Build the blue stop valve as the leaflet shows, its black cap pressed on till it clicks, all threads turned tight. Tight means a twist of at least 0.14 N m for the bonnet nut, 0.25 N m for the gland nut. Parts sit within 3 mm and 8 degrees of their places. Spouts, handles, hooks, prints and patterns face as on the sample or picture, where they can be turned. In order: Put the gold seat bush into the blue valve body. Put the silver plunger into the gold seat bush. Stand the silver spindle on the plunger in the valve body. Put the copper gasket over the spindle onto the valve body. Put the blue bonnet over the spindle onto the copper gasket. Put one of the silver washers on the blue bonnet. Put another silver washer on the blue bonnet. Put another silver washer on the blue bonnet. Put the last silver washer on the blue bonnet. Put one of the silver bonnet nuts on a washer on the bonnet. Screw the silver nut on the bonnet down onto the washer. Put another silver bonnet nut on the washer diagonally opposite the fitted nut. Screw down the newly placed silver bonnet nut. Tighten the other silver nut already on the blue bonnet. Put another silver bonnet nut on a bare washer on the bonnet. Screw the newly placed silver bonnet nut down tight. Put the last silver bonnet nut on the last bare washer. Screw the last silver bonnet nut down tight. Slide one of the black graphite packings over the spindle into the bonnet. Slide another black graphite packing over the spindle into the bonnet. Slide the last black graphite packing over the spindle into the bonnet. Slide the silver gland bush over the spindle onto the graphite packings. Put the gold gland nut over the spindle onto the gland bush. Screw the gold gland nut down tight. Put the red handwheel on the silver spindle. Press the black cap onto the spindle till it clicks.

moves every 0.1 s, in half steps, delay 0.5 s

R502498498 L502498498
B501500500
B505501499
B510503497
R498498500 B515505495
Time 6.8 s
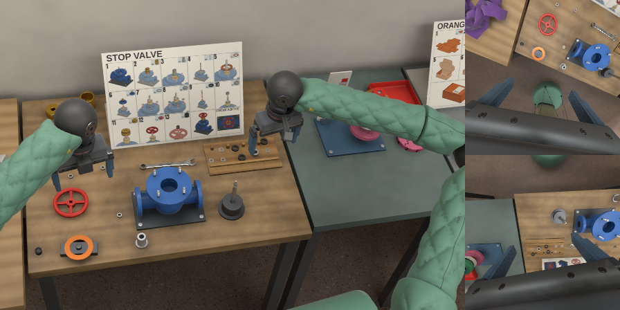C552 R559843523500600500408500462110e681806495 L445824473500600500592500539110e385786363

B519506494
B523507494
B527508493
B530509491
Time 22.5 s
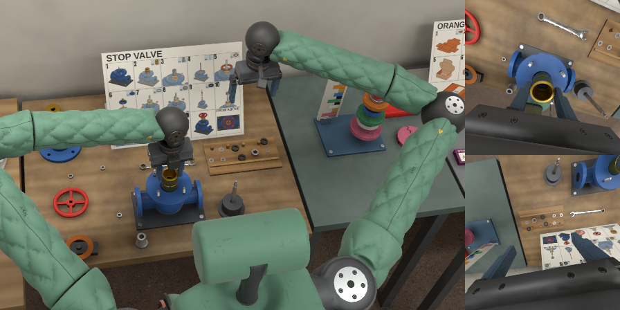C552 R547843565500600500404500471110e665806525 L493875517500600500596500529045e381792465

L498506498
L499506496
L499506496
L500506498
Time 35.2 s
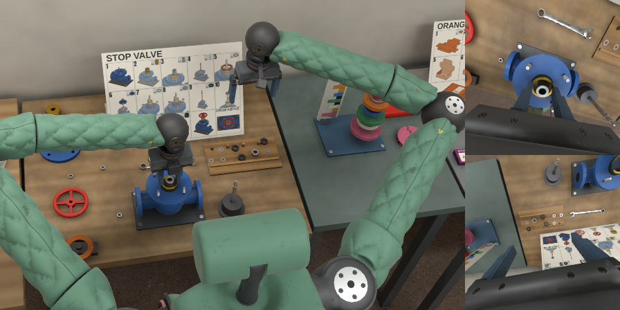C552 R547844564500600500404500471110e666806525 L493878517500600500596500529038e381793466

R481548400e493512507 L407502437486476488540
R481548402e491512509 L398506430484476488540
R484552405e487516512 L394510427480472486522
R486546421 L394512427478470487500
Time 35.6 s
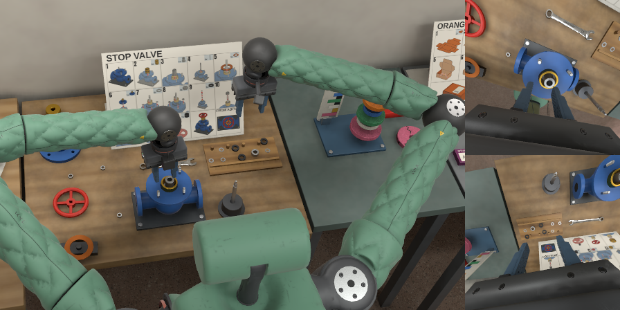C552 R544851549500600500404500471034e667809525 L485872511508600494591495541038e371794455

R489544433 L394514427476470487500e440554365
R492542451 L401524432476470487500e456554377
R495540464 L414536441476472487500e466552391
R499532480 L427552451479476491500
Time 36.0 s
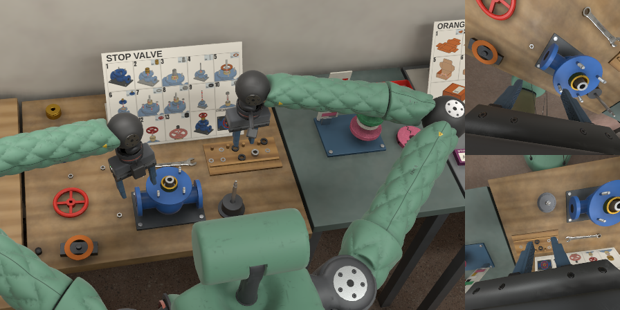C552 R541861532500600500404500471034e667810525 L468873499517598488583492555078e355803429

R501522492 L442564459483482494500
R502514500 L462576473
R502504500 L478576483496498501500
L491560493e499514510
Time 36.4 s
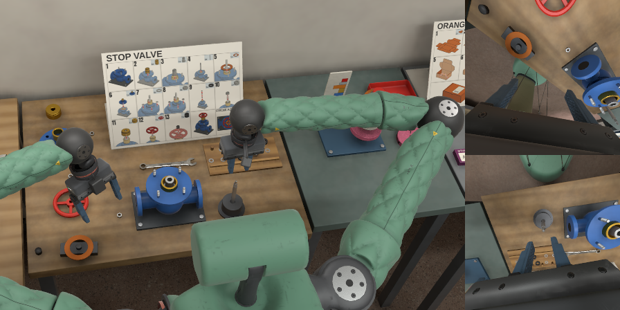C552 R539870519500600500404500471034e664813527 L446877485531592477568495573094e344814401

L500540498
L502520500
hold
hold
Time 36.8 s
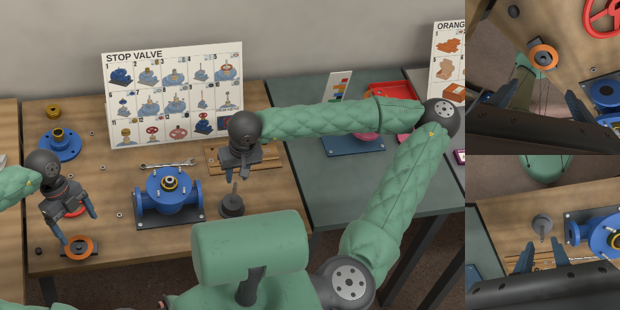C552 R538875518500600500404500471034e664815528 L435894477538588472560500580094e342823391

hold
hold
hold
R506496499 L504496499
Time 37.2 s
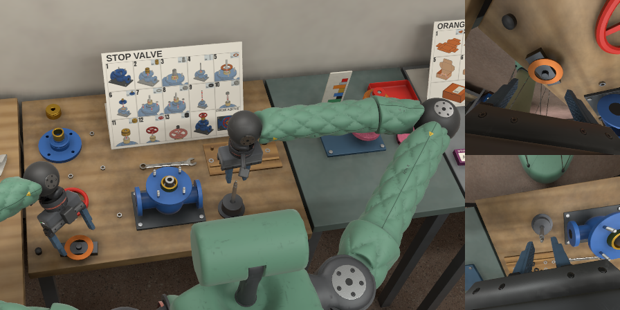C552 R538875517500600500404500471034e664815528 L434900477538588472560500580094e342824392

L506496499
hold
L502496500
hold
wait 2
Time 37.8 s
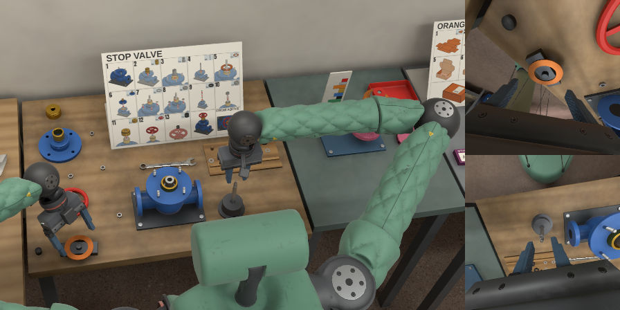C552 R539875518500600500404500471034e664815528 L435900477537588472560500580094e342824392

hold
hold
R502508502
R501518504
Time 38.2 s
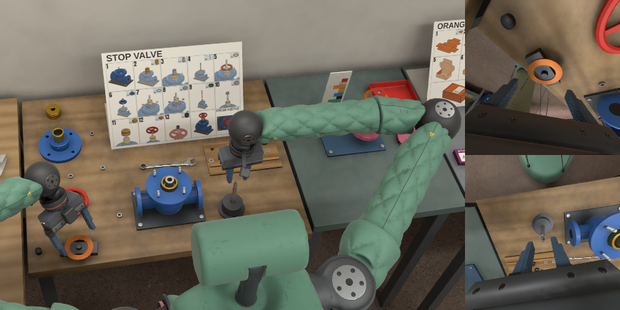C552 R539875518500600500404500471034e664815528 L435900477537588472560500580094e342824392

R500528502
R502532500
R504536498
R502534498
R502534498e493512505
R502532500e495514505
R502528500
